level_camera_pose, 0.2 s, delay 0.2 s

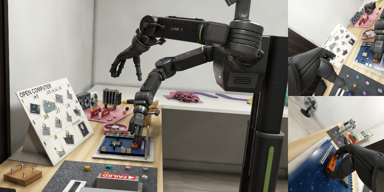R -4 466 1322, -20 97 -15, -1 -15 -99, 46, tips 13 11 104, 20 71 105, 5 68 105, -8 34 55, -18 33 50. L -46 162 1124, 0 100 0, 84 0 -54, 81, tips 13 10 103, 18 -89 104, 3 -90 105, -11 -90 102, -24 -88 86. Base. Camera 513, 1 20 98, 100 -6 0
R499616581480597485499485401046t500500500i500500500m500500500r500500500l500500500 L489541531500600500584500446081t500500500i500500500m500500500r500500500l500500500 B500500500

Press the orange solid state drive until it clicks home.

R498615577480598494499494400045i499497500
